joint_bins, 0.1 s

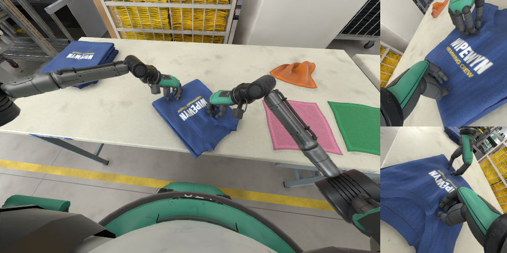R joints 31 32 -35 112 53 -74 -18, 452 -61 823, -1 0 -100, 48 88 0, 10, tips 15 34 124, 21 59 125, 4 59 125, -13 55 122, -27 56 109. L joints 81 52 -92 98 84 -40 -9, 527 127 822, -1 0 -100, -60 80 0, 15, tips 15 -32 124, 21 -61 125, 4 -62 125, -13 -62 122, -27 -64 109. Torso joints 237. Base. Head 6 53. Camera 128 7 1271, 49 6 -87, 10 -100 -1

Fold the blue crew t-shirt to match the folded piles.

125 127 127 133 119 127 140 28 128 128 128 128 128 128 128 128 128 128 128 128 128 128 128 127 126 130 124 136 126 115 41 128 128 128 128 128 128 128 128 128 128 128 128 128 128 128 128 128 128 128 128 128
